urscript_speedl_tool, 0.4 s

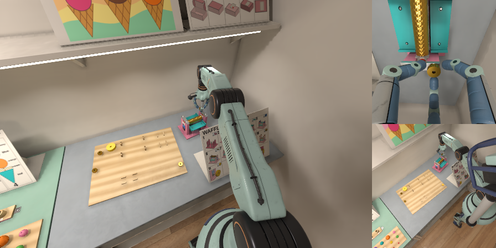R 102 609 731, 0 100 0, 1 0 100, 34, tips 0 -25 146, 22 13 146, -21 12 147. Base. Camera 754, 0 72 69, 100 0 0

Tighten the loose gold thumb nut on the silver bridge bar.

speedl(in_tool([0.000, 0.000, 0.000, -0.01, 0.00, -2.06]), a=5)
rq_move(195)
set_thumb([0.000, 0.000, 0.000])
set_index([0.000, 0.000, 0.000])
set_middle([0.000, 0.000, 0.000])
set_base([0.000, 0.000, 0.000])
